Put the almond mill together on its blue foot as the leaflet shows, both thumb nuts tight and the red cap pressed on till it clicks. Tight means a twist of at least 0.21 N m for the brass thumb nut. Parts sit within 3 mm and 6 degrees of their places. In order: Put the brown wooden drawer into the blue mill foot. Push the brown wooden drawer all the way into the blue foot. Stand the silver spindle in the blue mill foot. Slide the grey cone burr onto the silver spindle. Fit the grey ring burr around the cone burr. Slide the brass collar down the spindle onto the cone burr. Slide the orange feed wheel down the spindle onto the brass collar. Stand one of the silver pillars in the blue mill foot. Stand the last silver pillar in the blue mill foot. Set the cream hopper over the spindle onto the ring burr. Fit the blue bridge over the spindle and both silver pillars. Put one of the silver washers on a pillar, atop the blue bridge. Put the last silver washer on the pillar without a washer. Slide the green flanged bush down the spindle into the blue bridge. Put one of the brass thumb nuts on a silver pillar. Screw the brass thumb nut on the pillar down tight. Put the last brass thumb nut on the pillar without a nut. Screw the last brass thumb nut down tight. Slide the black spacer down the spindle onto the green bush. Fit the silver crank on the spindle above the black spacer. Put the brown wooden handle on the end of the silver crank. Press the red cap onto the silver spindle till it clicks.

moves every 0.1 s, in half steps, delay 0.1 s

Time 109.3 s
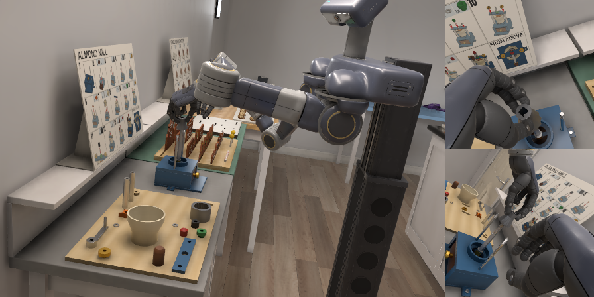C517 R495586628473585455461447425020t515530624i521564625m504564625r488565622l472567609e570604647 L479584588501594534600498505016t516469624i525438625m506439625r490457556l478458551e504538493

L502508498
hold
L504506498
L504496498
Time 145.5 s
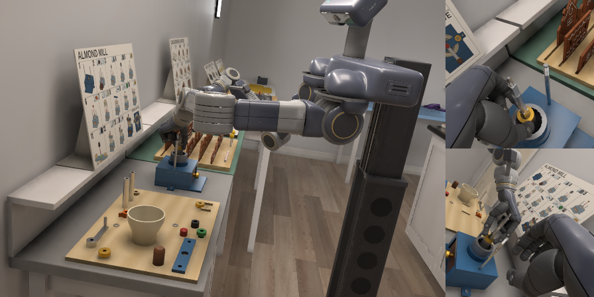C517 R495586628473585455461447425020t515530624i521564625m504564625r488565622l472567609e570604647 L479607587523592532580500440011t516472625i515436626m507456567r490459560l479460555e505552478

hold
Lt500498499i500503499
Lt500501500i500501500
Lt500501500i500498500
Lt500502500i500497500
Lt500504500i500496500
Lt500506500i500493500m500500502r500500501l500500501
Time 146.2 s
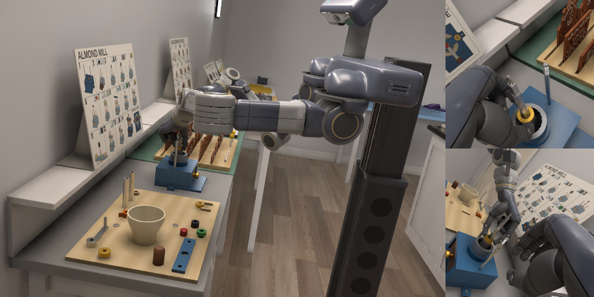C517 R495586628473585455461447425020t515530624i521564625m504564625r488565622l472567609e570604647 L479607587523592531580500440016t516475625i515433626m507456568r490459560l479460555e505552478

Lt500503500i500495500m500501503r500500502l500500502
Lm500501504
Lm500501504r500500502l500500502
Lm500500502r500500502
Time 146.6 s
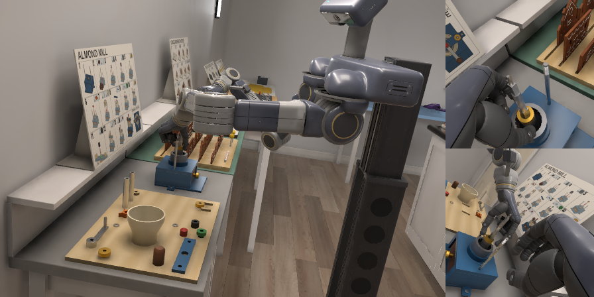C517 R495586628473585455461447425020t515530624i521564625m504564625r488565622l472567609e570604647 L479607587523592531580500440021t516478625i515428626m507457572r490459563l479460557e505552478

Lt499500500m500500502l500500502
Li500501500r500500502
Ll500501501
hold
Lr500501501
L502486498t500499500l501500501
Re498500500 L504464498e500480498
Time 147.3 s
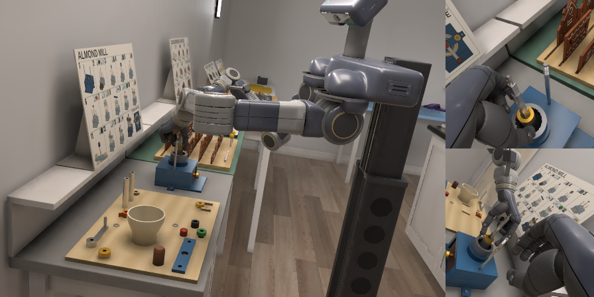C517 R495586628473585455461447425020t515530624i521564625m504564625r488565622l472567609e570604647 L479606587523592531580500440020t515478625i515429626m507457574r490460566l479461559e505551478

L504438498e502464496
L502414498e502456500
L500406494e504458498
L499414488e506464494
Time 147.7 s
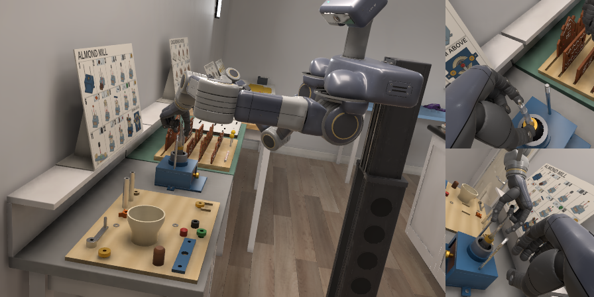C517 R495586628473585455461447425020t515530624i521564625m504564625r488565622l472567609e570604647 L479589587523592532580501440019t515477625i515429626m507457574r490460566l479461560e506542477

L494440470500496500500
L488470441500492500500
L484500417500490500500e521498436
L483524405498490500500
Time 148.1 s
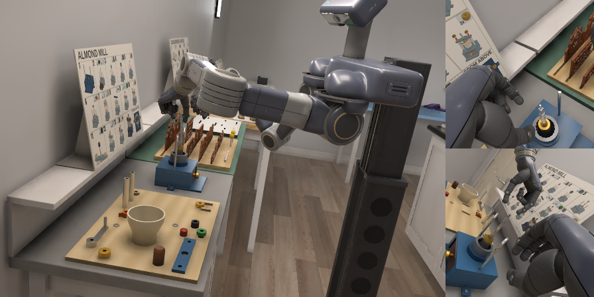C517 R495586628473585455461447425020t515530624i521564625m504564625r488565622l472567609e570604647 L476582576521592532583501444019t515477625i515429626m507457574r490460566l479461560e509539468

L485538403498492500500
L485544407498492500500
L485546407498490500500e537524435
L485546407498490500500e542522437
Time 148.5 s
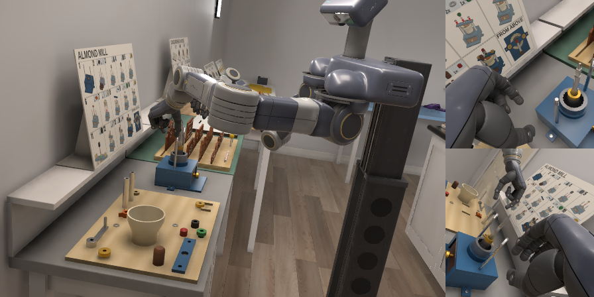C517 R495586627473585455461447425020t515530624i521564625m504564625r488565622l472567609e570604647 L472591555518593533587500450019t515477625i515429626m507457574r490460566l479461560e516544452

L485546407498490502500e544528441
L487546407498490500500e544532447
L487546407498490500500e545528453
L485548407498490500500e545530459
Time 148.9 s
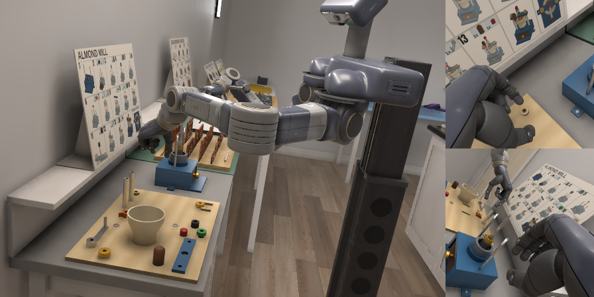C517 R495586627473585455461447425020t515530624i521564625m504564625r488565622l472567609e570604647 L468601534515593533590500457019t515477625i515429626m507457574r490460566l479461560e527550440

L484548411498490500500e544534465
L478550413498490500500e536530473
L470556420498490500500
L459560431498490500500
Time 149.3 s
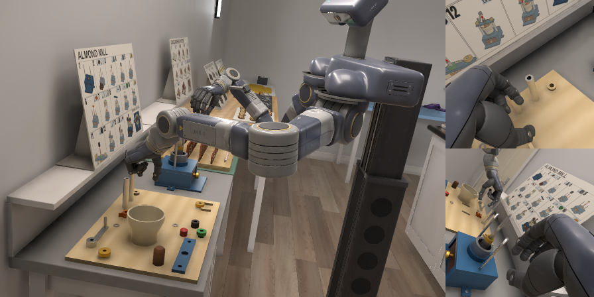C517 R495586627473585455461447425020t515530624i521564625m504564625r488565622l472567609e570604647 L462613515513594533593500464019t515477625i515429626m507457574r490460566l479461560e535558433

L454554449498490500500
L460546467498492500500
L473530484498494502500
L490512495e489500509
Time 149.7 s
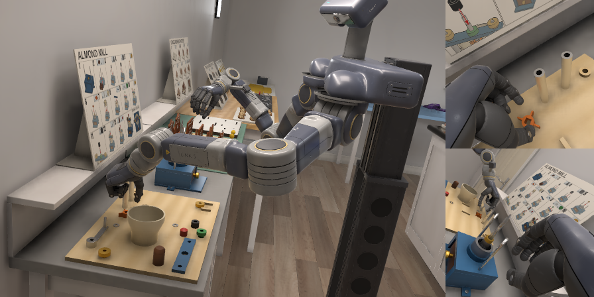C517 R495586627473585455461447425020t515530624i521564625m504564625r488565622l472567609e570604647 L454623508511594533595499470019t515477625i515429626m507457574r490460566l479461560e535564434

hold
hold
L502498500500500500500
hold
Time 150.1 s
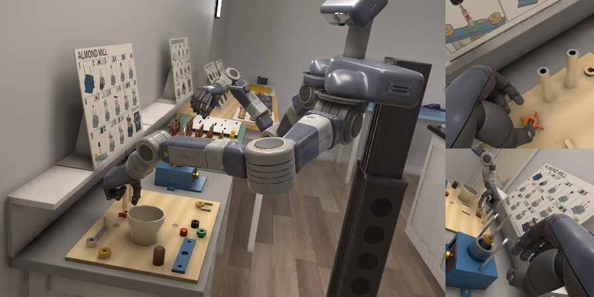C517 R495586627473585455461447425020t515530624i521564625m504564625r488565622l472567609e570604647 L453624507511594532595499470019t515477625i515429626m507457574r490460566l479461560e534564435

hold
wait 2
L502498502
hold
L502498502
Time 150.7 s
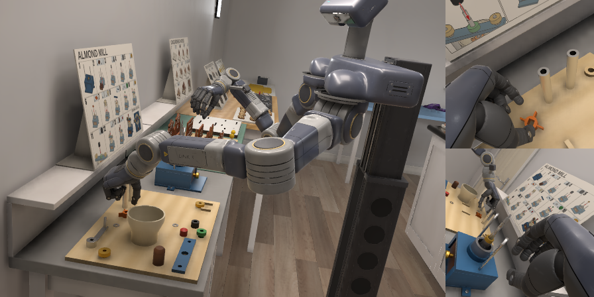C517 R495586627473585455461447425020t515530624i521564625m504564625r488565622l472567609e570604647 L453624508511594533595499470019t515477625i515429626m507457574r490460566l479461560e534564435

hold
hold
L504516500
L504534498500502502500
L502538498
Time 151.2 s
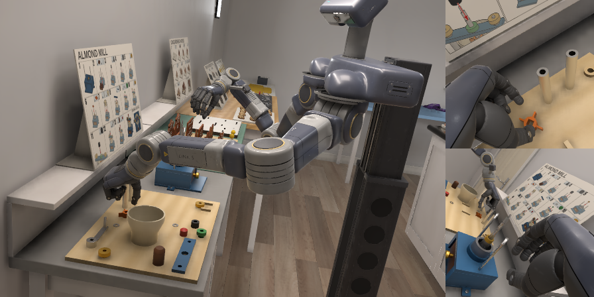C517 R495586627473585455461447425020t515530624i521564625m504564625r488565622l472567609e570604647 L453626508511594533595500470019t515477625i515429626m507457574r490460566l479461560e534566436

L502532498
L502526500
L502522500
hold
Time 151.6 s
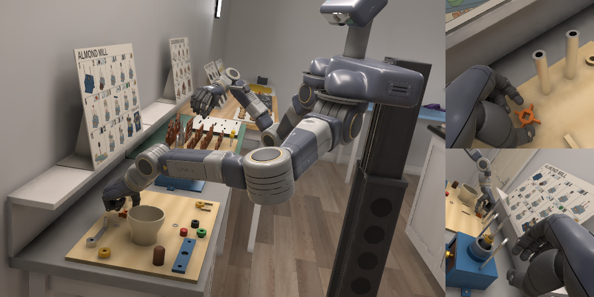C517 R495586627473585455461447425020t515530624i521564625m504564625r488565622l472567609e570604647 L453633508510594533595500469019t515477625i515429626m507457574r490460566l479461560e535571437

L502502500
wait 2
Lt500495500i500506500
hold
Lt500494500i500507500
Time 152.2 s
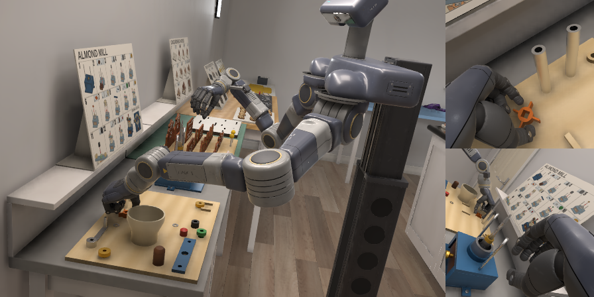C517 R495586627473585455461447425020t515530624i521564625m504564625r488565622l472567609e570604647 L453634507510594532595500469017t515476625i515432626m507457574r490460566l479461560e534571437

Lt499494500i500507500
Lt499494500i500507500
Lt499494499i501507499
Lt500496499i501504499
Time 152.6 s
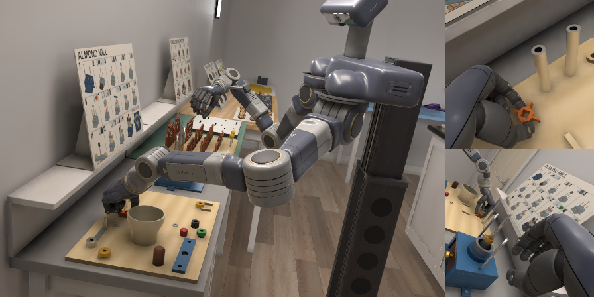C517 R495586627473585455461447425020t515530624i521564625m504564625r488565622l472567609e570604647 L453634507510594532595500469010t516472625i515439626m507457574r490460566l479461560e534571437

Lt500491498i501507498m500500499r500500499l500500499
Lt500487496i501511496m500500497r500500497l500500497
hold
Lt500487497i502511497m500500497r500500497l501500497
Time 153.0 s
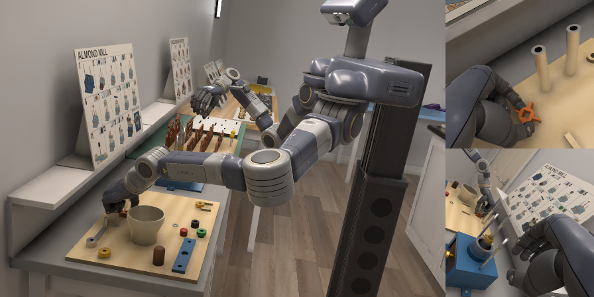C517 R495586627473585455461447425020t515530624i521564625m504564625r488565622l472567609e570604647 L453634507510594532595500469008t516471625i516441626m507457572r490460564l479460558e534571437

Lm500500497r500500497
Lm500500497l500500498
Lm500500497r500500497l500500498
hold
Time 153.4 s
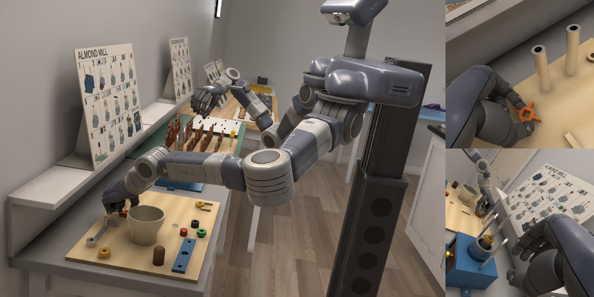C517 R495586627473585455461447425020t515530624i521564625m504564625r488565622l472567609e570604647 L453634507510594532595500469008t516471625i516440626m507457568r491460561l479460555e534571437

L502488500m500500497r499500497l500499498
L504464500e496474494
L514442505500502500500t501490497i501510496m500500497r500499498l500499498
L537436511500508500500t501493498i501507498m500499498
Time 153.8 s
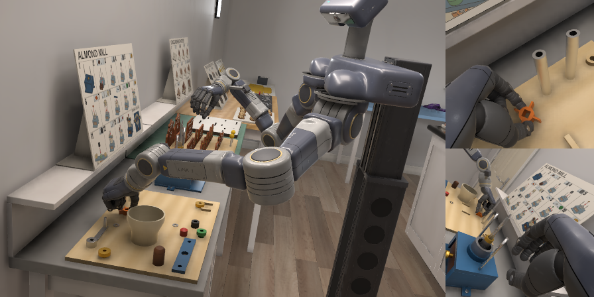C517 R495586627473585455461447425020t515530624i521564625m504564625r488565622l472567609e570604647 L453629508510594532595500469008t515471625i516440626m507456565r490460558l479459553e535566435

L550434528500516500500i501506498m500499500r500498500l500499500
L550432549500520500500m500500502r499499502l500500501e496464496
L539436567500520500500t501492498i501508497e475462512
L528440580500516500500t501493499i501507498e464468523
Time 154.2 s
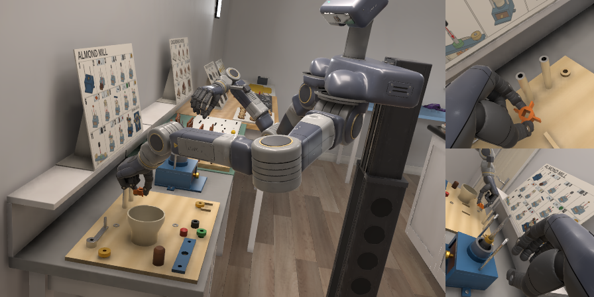C517 R495586627473585455461447425020t515530624i521564625m504564625r488565622l472567609e570604647 L463614515514594531591500458008t516471625i516439626m507456565r490458558l478459553e534558434

L520442587502514500500t501494499l501500501e454466533
L518444589502516500500m500500501
L516446589500518500500r500500501
L516444587500518500500m499500501
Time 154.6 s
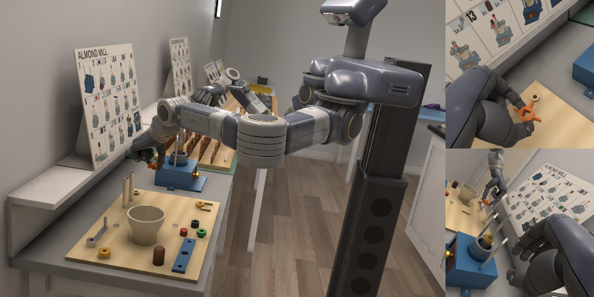C517 R495586627473585455461447425020t515530624i521564625m504564625r488565622l472567609e570604647 L468602534517594529585500447008t516471625i516440626m507456566r490458559l479459554e524551442

L516444587500518500500l500501501e454470553
L516446587500516500500m500500501e456468557
L516446587502516500500e457474565
L516446587502518500500e461480567
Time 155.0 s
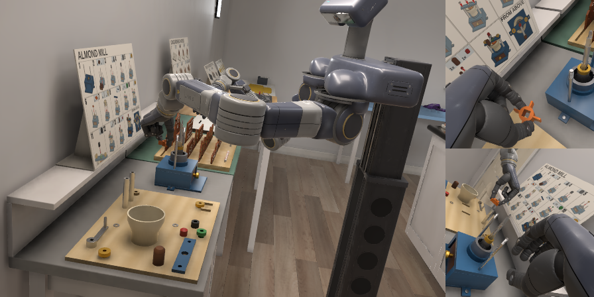C517 R495586627473585455461447425020t515530624i521564625m504564625r488565622l472567609e570604647 L471590554521594526577500437008t516471625i516440626m506456567r490458560l478460554e515545455

L516446587500516500500e463478573
L516448589500514500500e467476577
L518456589502514502500e472482578
L520470587502518502500e476496578
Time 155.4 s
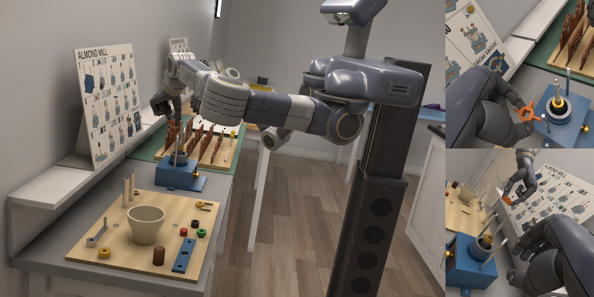C517 R495586628473585455461447425020t515530624i521564625m504564625r488565622l472567609e570604647 L474579574525594523569500428008t516471625i516440626m507456567r490458560l478460554e508540472

L519492571500516500500e481504570
L515514547500510500500
L510520521
L504510506502502502500
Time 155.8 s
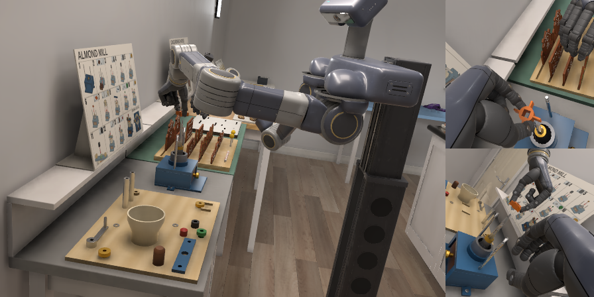C517 R495586628473585455461447425020t515530624i521564625m504564625r488565622l472567609e570604647 L478579588527594520561500421008t516471625i516440626m507456567r490458560l478460554e505541482

hold
hold
hold
hold
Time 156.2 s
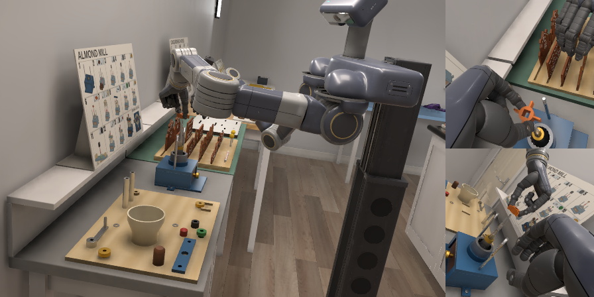C517 R495586628473585455461447425020t515530624i521564625m504564625r488565622l472567609e570604647 L478579588526594521561501421008t516471625i516440626m507456567r490458560l478460554e505542482

hold
L502498496
L502498494
L502500494
hold
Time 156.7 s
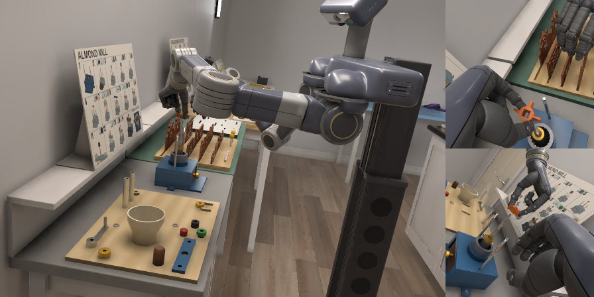C517 R495586628473585455461447425020t515530624i521564625m504564625r488565622l472567609e570604647 L478579588526594521561501421008t516471625i516440626m507456567r490458560l478460554e505542482

hold
hold
L502502498500500498500
L502508498
L502514498496500496500
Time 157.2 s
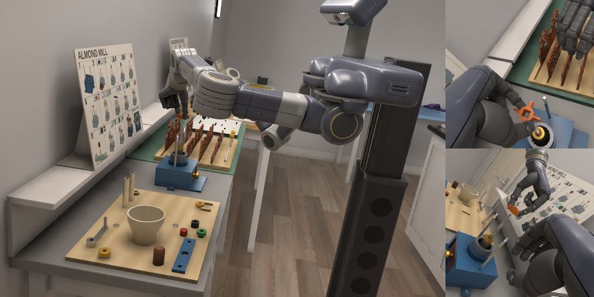C517 R495586628473585455461447425020t515530624i521564625m504564625r488565622l472567609e570604647 L478580588527594521561500421008t516471625i516440626m507456567r490458560l478460554e505543482

L502520498492500495500
L500522502489500491500
L498524504487500489500
L498522504487500489500
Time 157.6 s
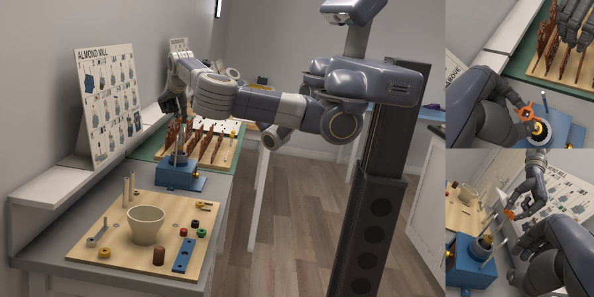C517 R495586628473585455461447425020t515530624i521564625m504564625r488565622l472567609e570604647 L478585588532594515561491421008t516471625i516440626m507456567r490458560l478460554e504544487

L498518502489500491500
L500512498494500496500
L502506498
L504502496
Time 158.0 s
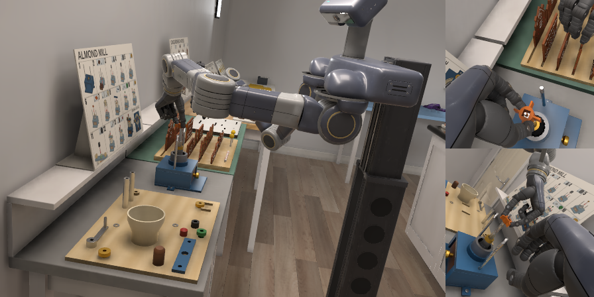C517 R495586628473585455461447425020t515530624i521564625m504564625r488565622l472567609e570604647 L477589589537592508560483422008t516471625i516440626m507456567r490458560l478460554e504544491

L504502494
L504502494506498506500e501500484
L506504494513500511500
L506504494515500513500
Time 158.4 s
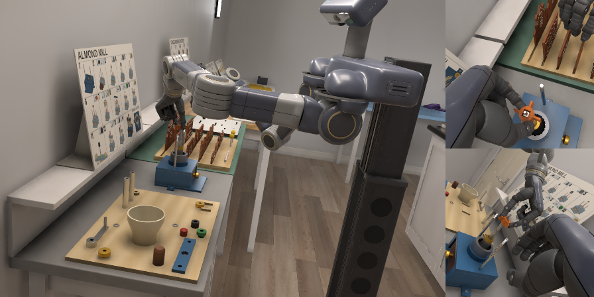C517 R495586628473585455461447425020t515530624i521564625m504564625r488565622l472567609e570604647 L478590588534593511561487422008t516471625i516440626m507456567r490458560l478460554e504545487

L506502494515500511500
hold
L504500498504500502500
hold
